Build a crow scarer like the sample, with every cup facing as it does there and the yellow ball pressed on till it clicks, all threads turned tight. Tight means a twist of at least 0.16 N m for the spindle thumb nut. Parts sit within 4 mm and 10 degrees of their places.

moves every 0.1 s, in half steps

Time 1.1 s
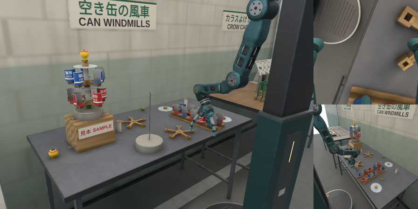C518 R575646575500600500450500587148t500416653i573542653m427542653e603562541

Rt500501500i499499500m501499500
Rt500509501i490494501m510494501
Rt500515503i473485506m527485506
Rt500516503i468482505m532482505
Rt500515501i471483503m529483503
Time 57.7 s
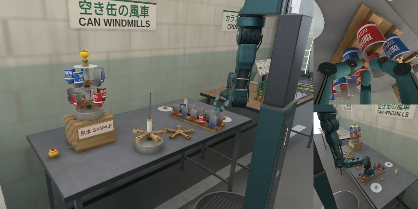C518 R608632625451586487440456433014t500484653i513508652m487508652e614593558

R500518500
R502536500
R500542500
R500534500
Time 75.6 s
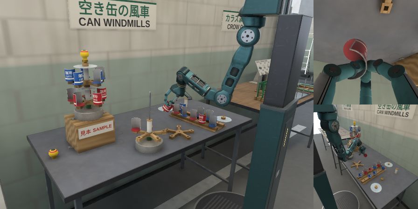C518 R519617605447584511439472426000t500490652i506504652m493504652e593590559

R471504447515432473500i492493494m513492491
R471502447515432475500i492493494m513492491
R471500445515430477500i492493495m513492491
R471502445517430477500i492493495m513492491
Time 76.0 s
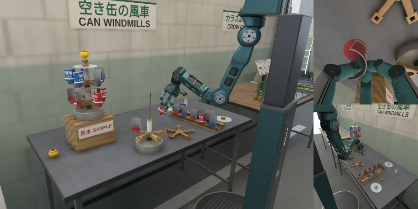C518 R514617595459591499474488404000t500490652i506504651m493504652e589589558

R471502445517430477500i493493495m513492491
R471500443517430479500i492493495m513492491
R473498443515430479500i492493495m513491491
R475498441515430481500i493493495m513491491
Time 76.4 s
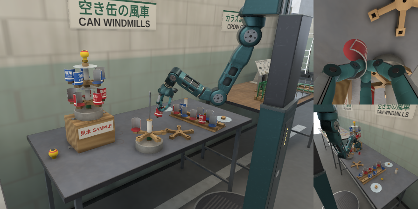C518 R507618581479598494530501405000t500490652i506504652m493504652e585588556

R473496441515428483500i493493495m513491491
R473496437513428483500i493493495m513491491
R473494435513428485500i493493495m513491491
R475492435511430487500i493493495m513491491
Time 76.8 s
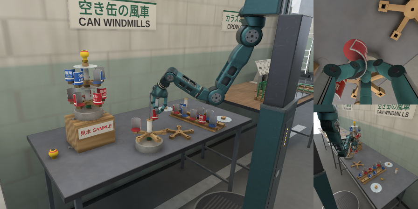C518 R502617568494600498575503433000t500490652i506504652m493504652e580587553

R477490437509434489500i493493495m513491491
R481492449506450492500i493493495m513491491
R490498468502468494500i493493495m513491491
R495500486t499511494i493493495m513491491
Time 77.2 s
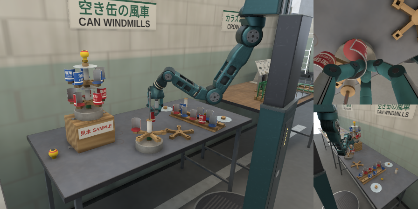C518 R499616558500600501592500461000t500490652i506504652m493504652e576585550

R500502496498496500500i493493495m513491490
Ri493493495m513491490
Rt499511494i493493495m513490490
Ri494493495m513490490
Ri494493495m513490490
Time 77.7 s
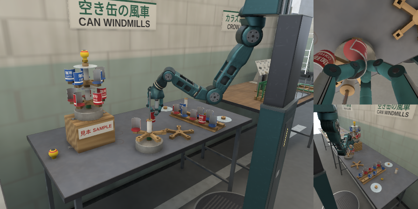C518 R499616558499600500592500461000t500490652i506504652m494504652e576585550

R500506502504502502500i494493496m513490491
R500518502508504506500i494493496m513490491
R500526500508506506500i494493496m513490491
R500528500i494493495m513490490
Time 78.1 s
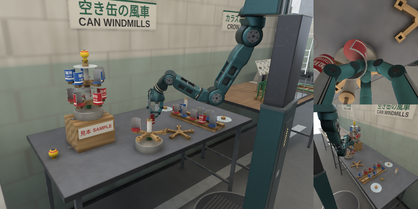C518 R499620559497600505591505459000t500490652i506504652m494504652e578586549

R500528500i494493495m513490490
R500528500i494493495m513490490
R500520500t499510494i494493496m513490490
R500510500t499510494i494493496m513490490
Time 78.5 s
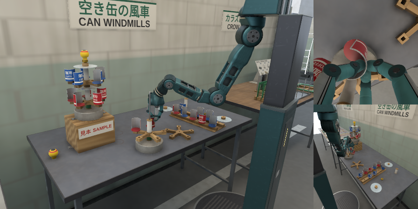C518 R499625559497600505591505459000t500490652i507504651m494504651e580587549

Ri494493496m513490490
Ri488493493m513490491
Ri488493492m512490491
Rt500505498i494496497m506495496
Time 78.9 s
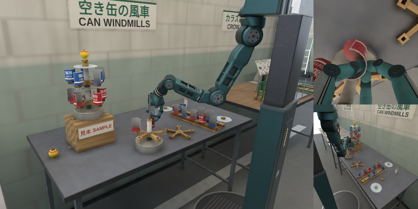C518 R499625559497600505591505459000t500490652i506503651m494504651e580587549

Rt500501500i501500500m501500500
Rt500499500i501501500m499500500
Rt500499500i502501500m499501500
Rt500498499i502501500m498501499
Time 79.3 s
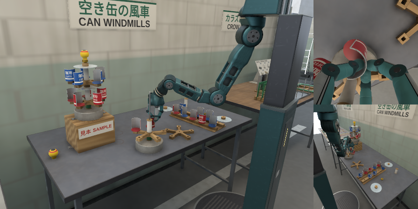C518 R499625559497600505591505459004t500488653i508505652m492505652e580587549

Rt500498499i503502500m498501499
Rt500496499i503502500m497502500
Rt500498500i504502500m496502500
Rm497502501
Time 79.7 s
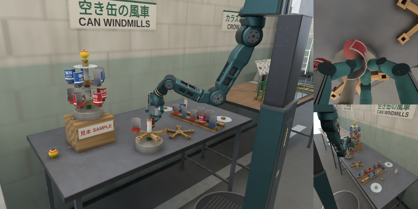C518 R499625559497600505591505459010t500485652i511506652m489506651e580587549

Rt500500501m497502501
Ri502501501
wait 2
R500476500
R502452502
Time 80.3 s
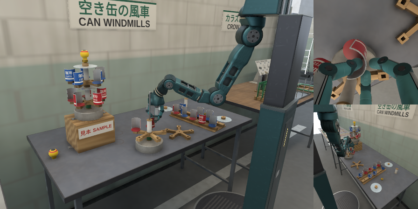C518 R499623559497600505591505459014t500485653i514508652m487508652e580587549

R509438514498508498500
R522442531494518492500
R545456562487538489500t500499500
R565476591483558485500
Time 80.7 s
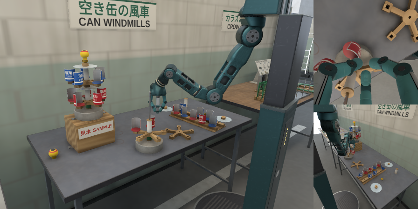C518 R504612565501600500584499446014t500485653i514508652m487508652e576585552

R578496604481570483500
R580508606483572485500
R582516602487574487500
R581520598491574488500
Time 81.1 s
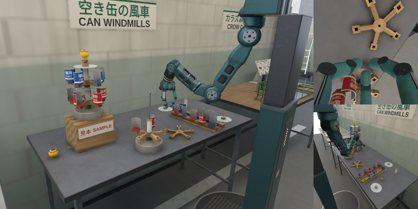C518 R520612587507599485546483413015t500484653i514508653m487508652e579585561

R581522596493576490500
R579524594496576494500
R579528594500576496500
R581528592502574498500
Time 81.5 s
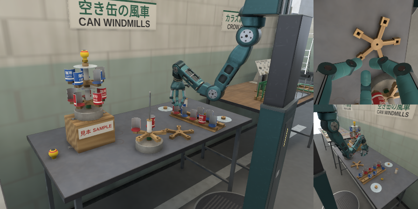C518 R537617606500598478491478403015t500484653i514508653m487508652e585586569

R581528588504574502500
R581528584506574504500
R578530582510574505500
R578530578510574507500
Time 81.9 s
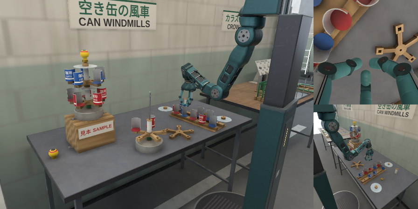C518 R554623625487598485442480421015t500484653i514508653m487508652e592587573

R576532572511572509500
R567532562511568511500
R548530541509550510500
R529526522504532506500
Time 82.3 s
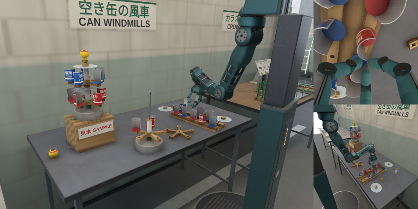C518 R568630638475597500414478454015t500484653i514508653m487508652e598588575

R511516509502514502500
hold
hold
R500498498500500500500
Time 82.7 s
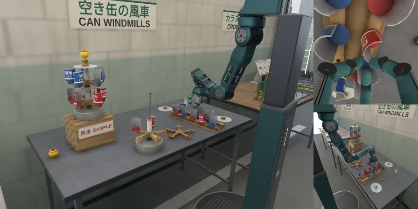C518 R569632640474597503411478460015t500484653i514508653m487508652e599588575

hold
R500502500
R500520502
R498538502
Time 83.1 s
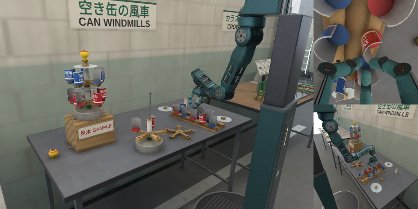C518 R569633640474597503411478460015t500484653i514508653m487508652e599588575

R498542500500500502500
R500534500
R502520500
hold
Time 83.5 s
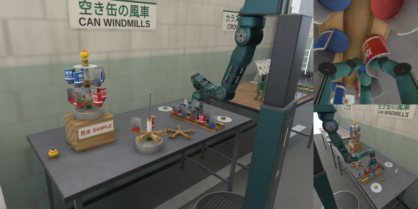C518 R569641640474596503411477460015t500484653i514508653m487508652e600589574

hold
hold
Rt500505500i496497500m504498500
hold
Rt500506500i495497500m504498500
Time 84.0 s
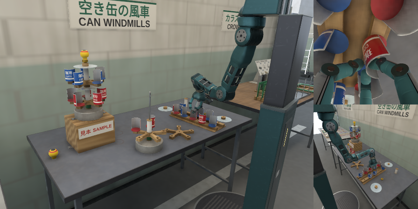C518 R569641640474596503411477460008t500488653i511506653m489506652e600589573

Rt500506500i495497500m504497500
Rt500505500i495497500m504498500
Rt500501500i499500500m505497500
Rt500503498i495497497m504498498
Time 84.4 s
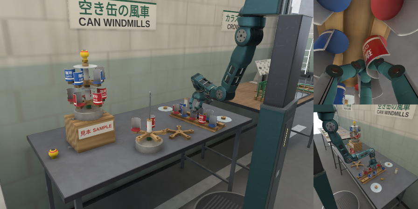C518 R569641640474596503411477460003t500491653i509505654m492505653e600589573

Rt500507496i489494493m508495495
Rt500512493i484491489m512493491
Ri484491490
hold
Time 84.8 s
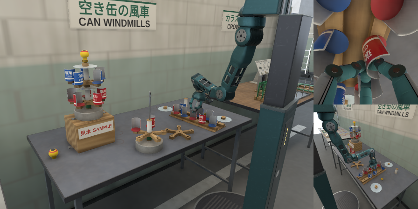C518 R569641640474596503411477460000t500493652i508505653m494504652e600589573

Rt500510495i485491491
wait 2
R500476500
R496452498500498500500
R477438489496484500500
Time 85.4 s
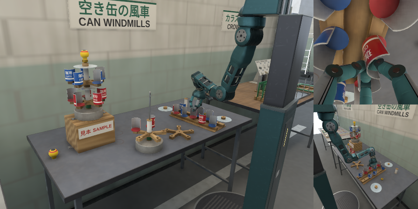C518 R569636640473596503412477459000t500493652i508505653m494504652e600589574

R457436474490468501500
R428434460486450505500
R407438449482436507500
R397446441484430509500
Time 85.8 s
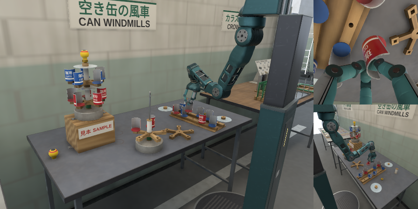C518 R555622631473595485430470435000t500493652i508505653m494504652e593586578

R394452436484430509500
R394458430485434511500
R394460430487442513500
R396464427487452513500
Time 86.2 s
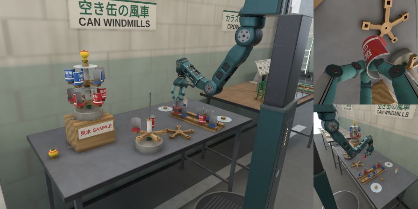C518 R533613616479591464470459414000t500493652i508505653m494504652e582581580

R396466423487460513500i485490490m511495493
R398468419487468511500
R399468417487476511500i485490490m511495493
R403472415486484509500t501509495i485490490m511495493
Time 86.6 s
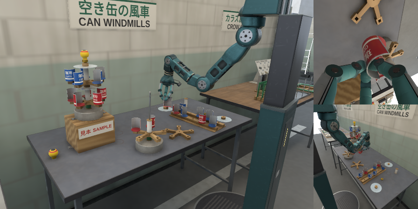C518 R511606599484585451496449414000t500493652i508505653m494504652e569575579

R405474411486490507500t501509495i485490490m511495493
R407478409486496505500t501510495i485490490m511495493
R409480405486500505500t501510495i485490490m511495493
R413486401488504503500t501509495i485490490m511495493
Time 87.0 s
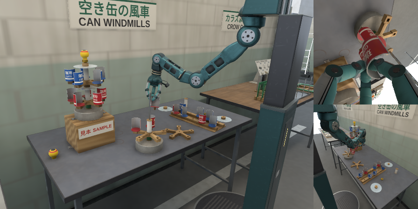C518 R491601579483579442502441419000t500493652i508505653m494504652e557568574

R416492398492504502500t501509495i485490490m511495493
R424500392t501509495i485490490m511496494
R434506389498500500500t501509495i485490490m511496494
R448518387506490502500t501509495i485490490m511496494
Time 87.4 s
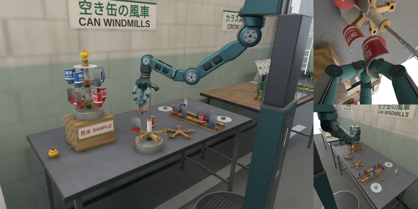C518 R475600556482577439501438422000t500493652i508505653m493504652e548561564

R460530386514478503500t501509495i485490490m511496494
R476542395528464506500t501509495i485489490m511496494
R489550406539452510500t501509495i485489490m511496494
R500546426543448510500t501509495i485489490m511496494
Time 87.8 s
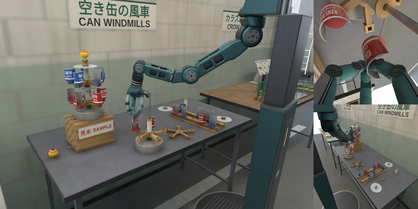C518 R469608536491585448519450415000t500493652i508505653m493504652e543557548

R509538443542450508500t501509495i485489490m511496494
R510526463534462506500t501509495i485489490m511496494
R509518479522476505500t501509495i485489490m511496494
R506508492510488503500t501509495i485489490m511496494
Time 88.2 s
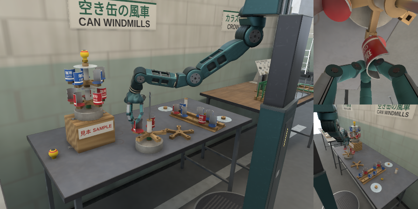C518 R471616526500596473550476417000t500493652i508505653m493504652e545558538

Rt501509495i485489490m511496494
Rt501509495i485489490m511496494
Rt501509495i485489490m511496494
R500500500t501509495i485489490m511496494
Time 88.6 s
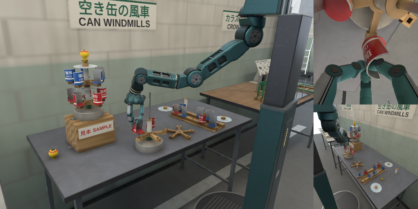C518 R471616525500597474551478417000t500493652i508505653m493504652e545559537

R498506502502504496500t501509495i485489489m511496494
R498512502502508492500t501509495i485489489m511497494
R498514502502506492500t501509495i485489489m511497494
R498516502502504494500t501509495i485489490m511497494
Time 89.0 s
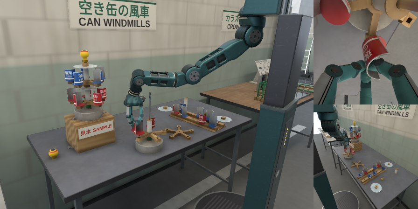C518 R471618526504597475547476415000t500493652i508505653m493504652e543555537

R500520502502504498500t501509495i485489490m511497494
R500524500502502500500t501509495i485489489m511497494
R502528500t501509495i485489489m511497494
R498524500t501509495i485489489m510497494
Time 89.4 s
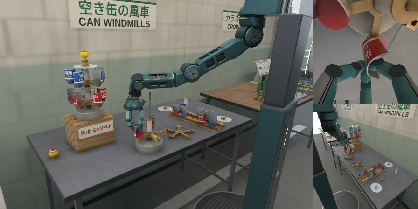C518 R471624526504597476546477414000t500493652i508505652m493504652e541552536

R498514500t501509495i485489489m510497494
Rt501509495i485489489m510497494
Rt501509495i485489489m510497494
R502500500t501509495i485489489m510497494
Rt501509495i485489489m510497494
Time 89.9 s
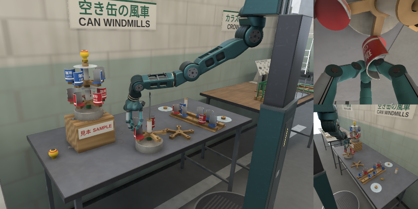C518 R471625526504597476546477414000t500493652i508505652m493504651e540551536

Rt501509495i485489489m510497495
Rt501507496i489491492m508498496
Rt500502499i496497498m503499499
Rt500499500i501500500m499500500
Rt500499500m499501500
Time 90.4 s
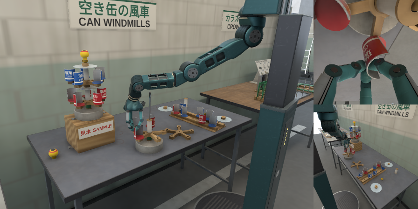C518 R471625526504597476546477414001t500492652i509505653m493504652e540551536

Rt500498500i501501500m498501500
Rt500498500i501501500m498501500
Rt500494500i504502499m495503500
Rm495503500
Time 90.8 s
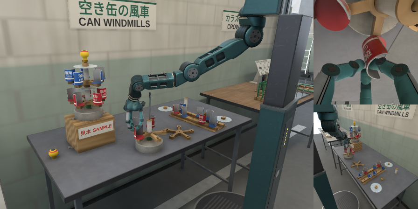C518 R471625526504597476546477414009t500488652i512507652m489506652e540551536

hold
Rt500498500m498501501
hold
hold
R500478500
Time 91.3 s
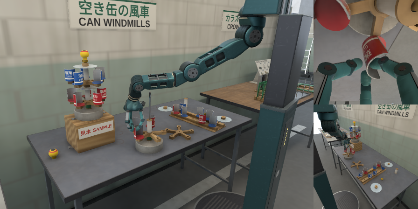C518 R471625526504597476546477414015t500485652i514508652m486508653e540551536

R500456502
R499442512
R497444528502500500500
R496454568504502500500
